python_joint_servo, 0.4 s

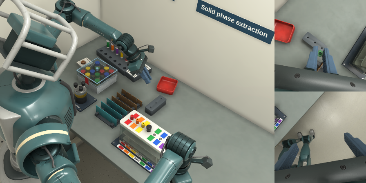R joints 102 77 -81 110 -80 108 -145, 381 -380 276, 0 0 -100, 0 -100 0, 110. L joints 108 58 -114 110 -95 47 20, 526 213 183, 45 -30 -84, -56 -83 0, 13. Torso joints 442. Base. Camera 59 -855 1188, 27 68 -68, 95 -32 6
right.servo_j([1.777, 1.343, -1.420, 1.924, -1.404, 1.885, -2.531])
right.gripper.move(0.110)
left.servo_j([1.886, 1.019, -1.997, 1.913, -1.661, 0.819, 0.345])
left.gripper.move(0.013)
torso.move(0.442)
base.move(0.000, 0.000, 0.000)

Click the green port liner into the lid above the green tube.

left.servo_j([1.866, 0.794, -1.945, 1.930, -1.665, 0.804, 0.422])
left.gripper.move(0.000)
